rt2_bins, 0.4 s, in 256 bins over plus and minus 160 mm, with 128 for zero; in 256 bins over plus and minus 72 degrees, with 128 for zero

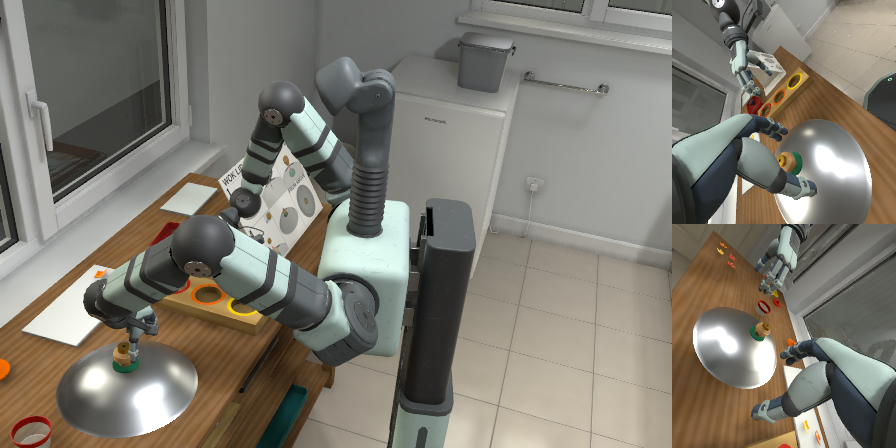R 414 -125 190, 12 10 -99, 77 62 16, 69, tips 13 -2 105, 20 80 105, 5 81 106, -8 33 55. L 462 113 193, -1 0 -100, 7 100 0, 70, tips 13 2 104, 20 -80 106, 5 -80 105, -8 -34 55. Base. Camera 45 1143 1131, 5 -86 -51, -99 -10 7

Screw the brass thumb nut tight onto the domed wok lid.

1 128 128 128 128 128 128 36 128 128 128 128 128 128 128 128 128 128 128 128 128 128 128 128 128 128 34 128 128 128 128 128 128 128 128 128 128 128 128 128 128 128
